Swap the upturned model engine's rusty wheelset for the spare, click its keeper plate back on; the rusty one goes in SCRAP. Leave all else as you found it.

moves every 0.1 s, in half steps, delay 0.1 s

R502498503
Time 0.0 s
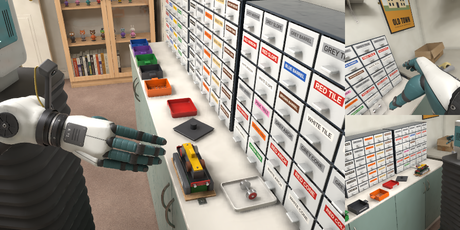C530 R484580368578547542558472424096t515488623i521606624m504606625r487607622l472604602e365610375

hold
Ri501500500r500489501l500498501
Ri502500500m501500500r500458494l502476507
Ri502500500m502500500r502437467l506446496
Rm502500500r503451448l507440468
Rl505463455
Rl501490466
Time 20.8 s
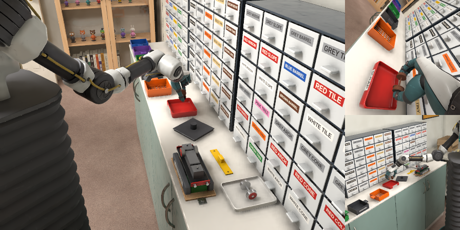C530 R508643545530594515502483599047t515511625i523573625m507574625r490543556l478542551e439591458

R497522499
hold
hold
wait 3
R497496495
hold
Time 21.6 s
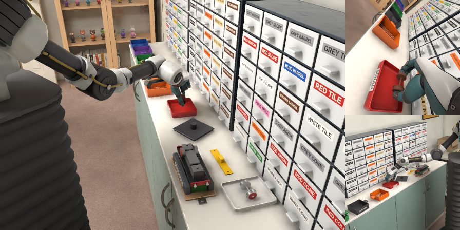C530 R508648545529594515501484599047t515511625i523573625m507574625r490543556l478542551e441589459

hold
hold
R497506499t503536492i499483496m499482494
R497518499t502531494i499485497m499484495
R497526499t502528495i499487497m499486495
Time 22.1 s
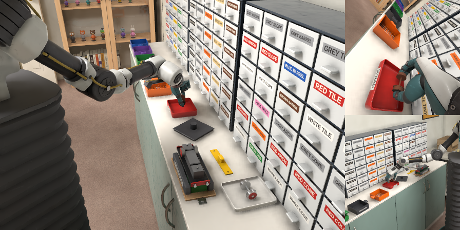C530 R508649545529594515501484599047t515511625i524573625m507574625r490543556l478542551e441590459

R497526499t502526496i498488498m499487496
R497526499t502524496
R497522499t501523496i499489498m499488496
R497512499t501522497
Ri499490498m500489497
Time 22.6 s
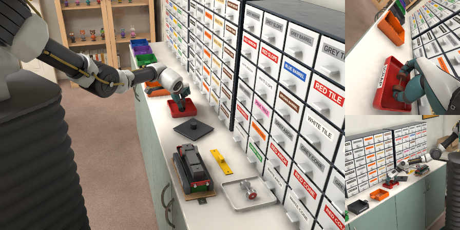C530 R508656545530594515501484599048t515510624i524573626m506573625r490543556l478542551e443587460

Rt501521497
hold
hold
Rt500511499i500495499m500495498
R497496499t500500501i500500501m500499500
Rt500498500i500502500m500502500
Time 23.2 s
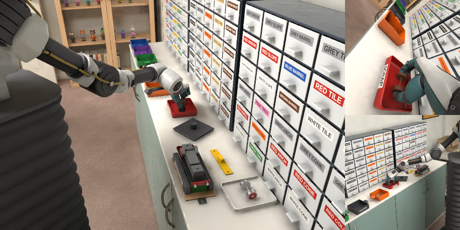C530 R508656545530594515501484599049t515510624i524574626m507574625r490543556l478542551e443587460

R497494499t500496500i500504500m500504500
R497480499t501492499i500513499m500513499r500499502l500499501
R497458499t501494500m500511500r500497503l501498505
R499428498502502499500t500501500i500507500m500507500r500498506l500499503
R502412492503508501500t500505500i500501500r500499504l501498505
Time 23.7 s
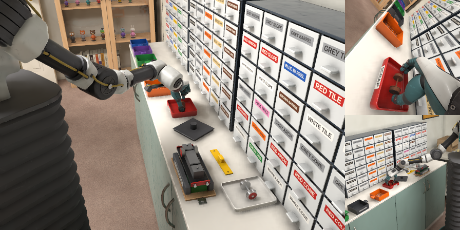C530 R508649545530594515501483599069t515502624i524587625m507587625r490540559l478540554e441590459

R509416477505518504500l500499504
R518438462507530507500r500500502
R526462452509536511500r500500502l500500502
R527476451511538509500r500500502
R527482451511538509500r500500502l501500501
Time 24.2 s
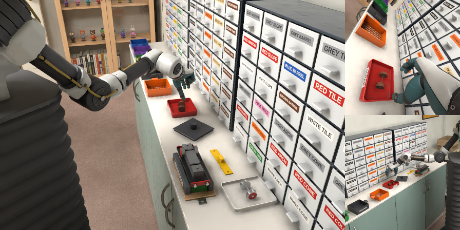C530 R512636537528595515522479595065t515507624i524586625m507587625r490540563l478539559e437595454

R526484452511538509500r500500502
R526484452511538509500r500500502
R525484450510538508500
R526484449510538508500
R525484447510540508500
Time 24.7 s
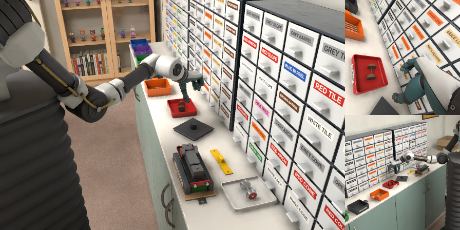C530 R519633524525596516555473579064t515507624i524586625m507587625r490540566l479539559e435601445

R524488446510540508500
R522488442510540508500
R521490438509540506500
R518490437509538506500
R516494434508540504500
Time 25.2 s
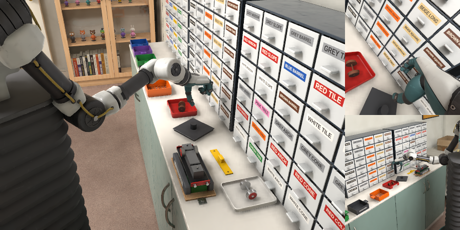C530 R525631511524596516577471556064t515507624i524586625m507587625r490540566l479539559e434604440

R515494432508540504500
R513496429505540504500
R515494428505540504500
R512496427505540504500
R512496427507540503500
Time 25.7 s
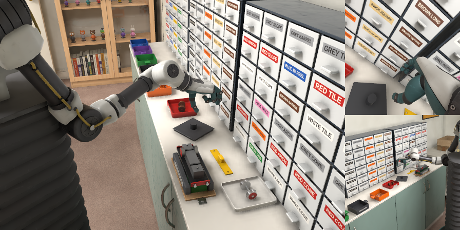C530 R529630492525596513593472523064t515507624i524586625m507587625r490540566l479539559e434608431

R512498427507540503500
R512496427507542503500
R512496427505542504500
R515496428505540504500
R513498426505540504500
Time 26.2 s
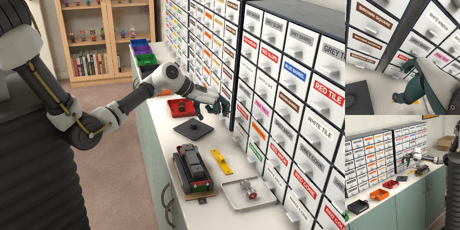C530 R532630476526596510596475491064t515507624i524586625m507587625r490540566l479539559e435609425

R515498428507540503500
R513496429506540501500
R513496429506540501500
R513498429507540500500
R513500429506540498500
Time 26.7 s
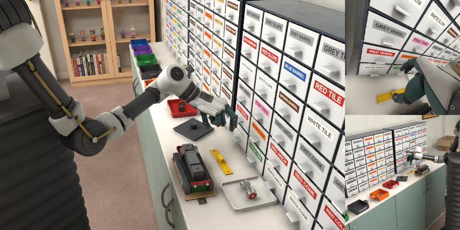C530 R536630458527596507588478459064t515507624i524586625m507587625r490540566l479539559e439609417

R514502431507540496500
R514502431507540496500
R515502432507540496500
R513502436506540494500
R513502436506540494500
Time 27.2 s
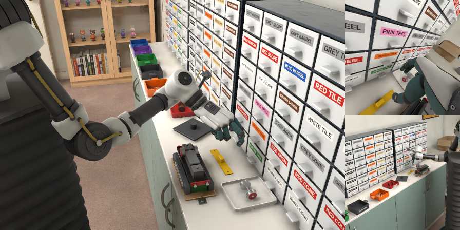C530 R541632439532595502566479428064t515507624i524586625m507587625r490540566l479539559e445607409

R513502436506538494500
R513502436506538494500
R515502435506540494500
R516502437507540493500
R517504438508538494500
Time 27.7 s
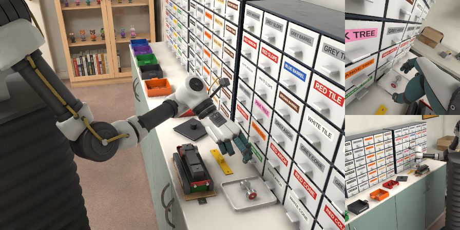C530 R544633425537593496541480411064t515507624i524586625m507587625r490540566l479539559e449605405

R520516443507534496500
R524530453505530497500
R523538473503520498500
R519534492
R508520502
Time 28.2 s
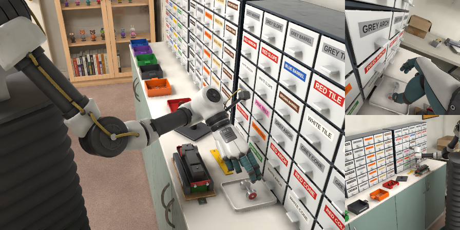C530 R550639414538592492518484403064t515507624i524586625m507587625r490540566l479539559e455601404

hold
hold
hold
R497512499
R497526499
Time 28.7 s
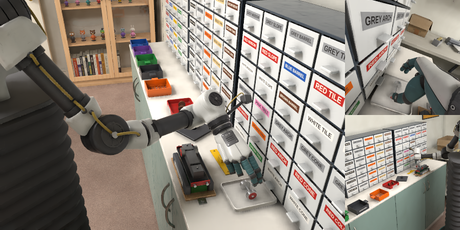C530 R551641414538592492518484403064t515507624i524586625m507587625r490540566l479539559e456601406

R497540499500498500500
R500544500
R499542498
R497532499
R497524499
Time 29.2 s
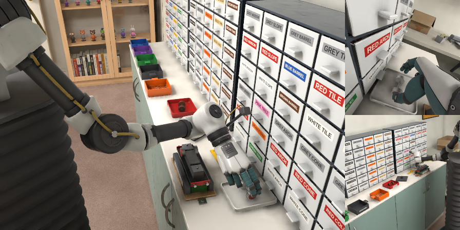C530 R551653414538592492519484403064t515507624i524586625m507587625r490540566l479539559e455601408

R498520501
R498512501
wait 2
R497496499
hold
Rt500506500i500495500m500495500
hold
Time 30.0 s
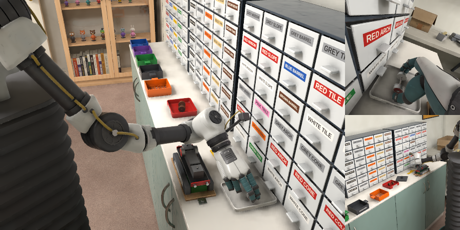C530 R551656414538592492519484403064t515507624i524586625m507587625r490540566l479539559e455601410

Rt500506500i500495500m500495500
Rt500505500i500495500m500495500
Ri500495500m500495500
Rt500499500i500500499m500495500
Rt500507500i500497500m499497500
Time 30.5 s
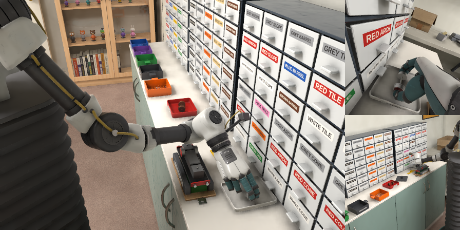C530 R551656414538592492519484403051t515513624i524579626m507579625r490540566l479539559e455601410

Rt501522497i499491499m499492498r500500498l500500498
Rt502535492i498484498m499486496r500500497
Rt502536490i498482497m500484495l501500497
Rt503536489i498480496m500482494r500500497
Rr500500497l501501498
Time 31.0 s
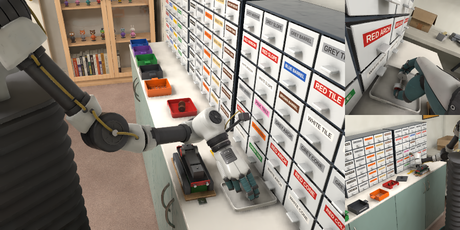C530 R551656414538592492519484403047t515516624i523579625m506578625r490540563l479539557e455601410

Rl500500498
Ri499480496r500500497l500500498
hold
R497494499t502536490r500501497l500501498
R497480499
R497460499
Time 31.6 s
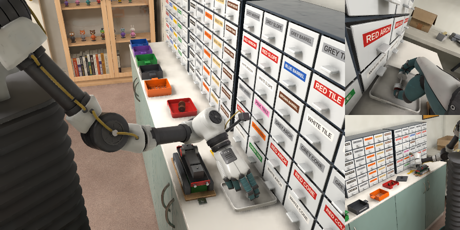C530 R551656414538592492519484403047t515516624i524578625m507578625r491541558l479540553e455601410

R496432501497496499500m499482495r499501499l500501498
R491416504497492499500
R481426508494480502500
R471452510492470503500t504537489r500501499
R463470510488462503500
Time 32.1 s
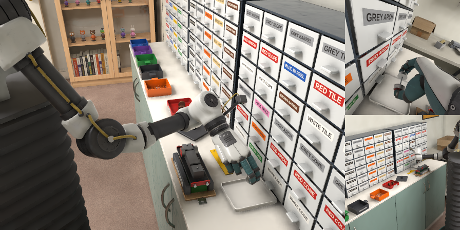C530 R549641415538592493528482406047t515515624i524578625m506578625r490542557l478541551e454602403

R463474513488462503500
R464474512489462502500
R464476512489462502500
R464476512489460502500
R466478513488462503500
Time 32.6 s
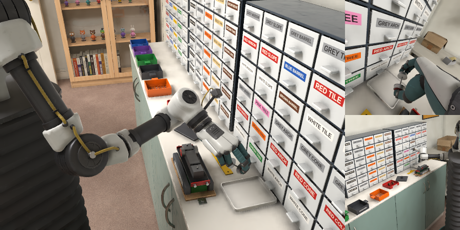C530 R540635417538592497556474422047t515515624i524578625m506578625r490542556l478542551e445605390

R466480513489462505500
R466482513489462505500
R466484513492460506500
R467486512492462506500
R467488512491462508500
